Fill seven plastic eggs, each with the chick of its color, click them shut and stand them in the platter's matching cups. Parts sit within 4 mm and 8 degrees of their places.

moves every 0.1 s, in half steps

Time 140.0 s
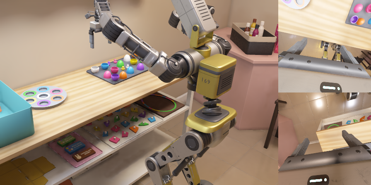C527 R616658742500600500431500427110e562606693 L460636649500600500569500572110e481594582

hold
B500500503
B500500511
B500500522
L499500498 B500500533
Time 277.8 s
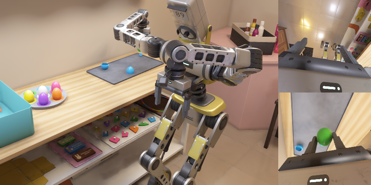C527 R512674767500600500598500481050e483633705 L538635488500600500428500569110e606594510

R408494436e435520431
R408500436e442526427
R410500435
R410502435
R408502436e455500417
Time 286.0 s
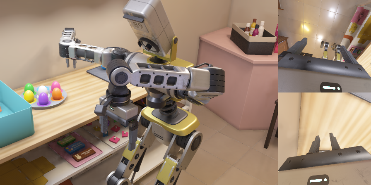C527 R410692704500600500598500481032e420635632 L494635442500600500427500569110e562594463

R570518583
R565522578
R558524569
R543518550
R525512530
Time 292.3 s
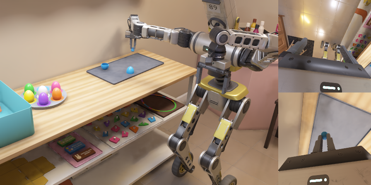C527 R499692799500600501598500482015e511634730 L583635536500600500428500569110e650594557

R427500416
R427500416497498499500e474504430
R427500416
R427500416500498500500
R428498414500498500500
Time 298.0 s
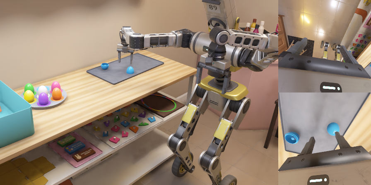C527 R490697743499600500599501484068e507635673 L583635536500600500428500569110e650594557

R558502489
R535504493
R516504496
hold
hold
hold
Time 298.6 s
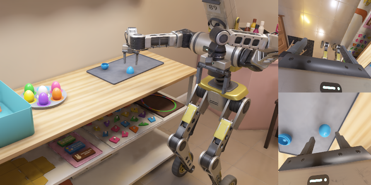C527 R498698741500600500599500484068e508635670 L583635536500600500428500569110e650594557

R500514500
R500532500
R500550500499500498500
R499560498
R500550500
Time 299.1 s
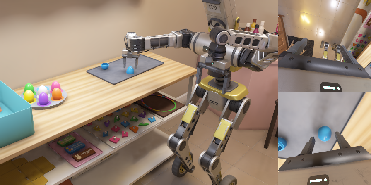C527 R498707741501600500599499484068e508639671 L583635536500600500428500569110e650594557

R500532500
R502514499
hold
hold
R500500500500500500478
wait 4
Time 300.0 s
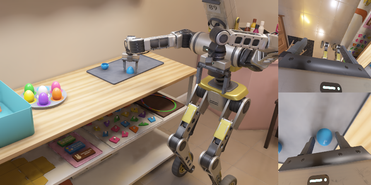C527 R499712741501600500599499484068e508641671 L583635536500600500428500569110e650594557

hold
hold
hold
R498496501
R494482501
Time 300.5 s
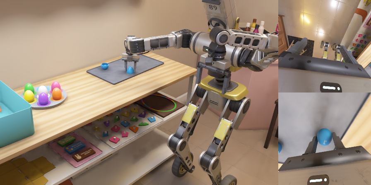C527 R499712741501600500599499484049e508641671 L583635536500600500428500569110e650594557

R483464502
R463440504
R444422505
R424426507
R407444509
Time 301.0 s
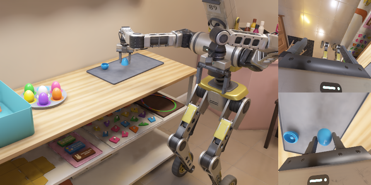C527 R487696742501600500599499484049e507634673 L583635536500600500428500569110e650594557

R397468511
R392488511
R397498511
R405502508
R430504506
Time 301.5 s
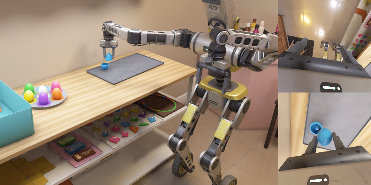C527 R459691745502600500599498484049e504633689 L583635536500600500428500569110e650594557

R456506503
R480504502
R493502499
hold
hold
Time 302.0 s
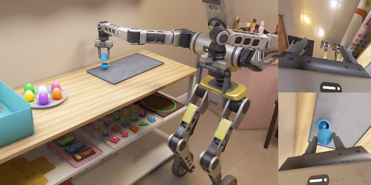C527 R454692745501600500599499484049e503634693 L583635536500600500428500569110e650594557

R502514512501500502500
R504528525
R504542525501500502500
R501550515
R501542506
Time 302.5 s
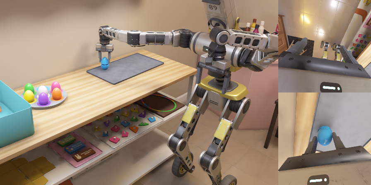C527 R454700749500600500599500484050e503638697 L583635536500600500428500569110e650594557

R501528502500500500504
R500516500
R500514500500500500504
R500520500
R500526500
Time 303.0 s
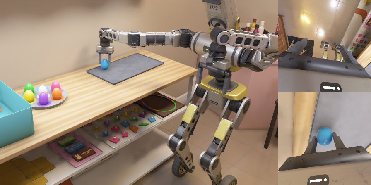C527 R455704750499600501599501484051e503640697 L583635536500600500428500569110e650594557

R499530498
hold
R499518498
R498500496
R493466488
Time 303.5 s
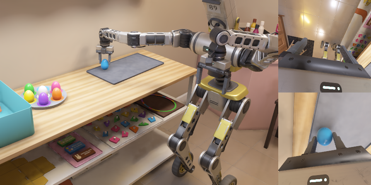C527 R454703749500600500599500484052e503640697 L583636536500600500428500569110e650595557

R488430474
R485410465
R484416458
R487436468
R492458481
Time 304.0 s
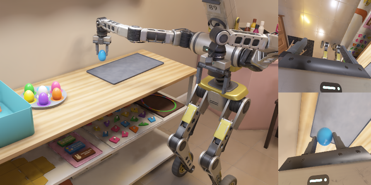C527 R451683741499600501599501484052e503630691 L583635536500600500428500569110e650594557

R496480493
hold
hold
hold
B503500500
B509500500
